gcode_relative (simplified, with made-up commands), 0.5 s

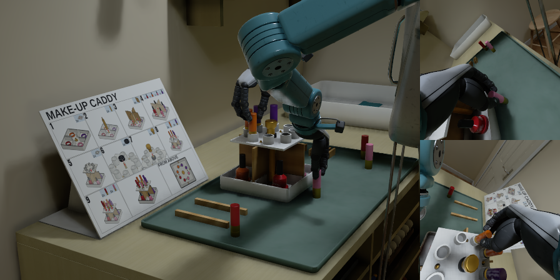R 480 51 201, 0 2 -100, 51 86 2, 18, tips 15 29 125, 24 62 126, 6 63 126. L 321 20 73, 0 0 -100, -17 99 0, 14, tips 15 -31 125, 24 -59 126, 6 -61 125. Base. Camera -208 1301 562, 52 -80 -28, -84 -54 -2

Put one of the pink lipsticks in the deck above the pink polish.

T1 G91 G1 X-14.5 Y-20.1 Z48.2 A0.1 B0.4 C-2.0 S32.7
T1 M100 (thumb) -0.1 -5.5 0.0
T1 M100 (index) 0.0 7.3 0.0
T1 M100 (middle) 0.0 6.4 0.0
T2 G91 G1 X0.0 Y0.0 Z0.0 A0.0 B0.0 C0.0 S0.0
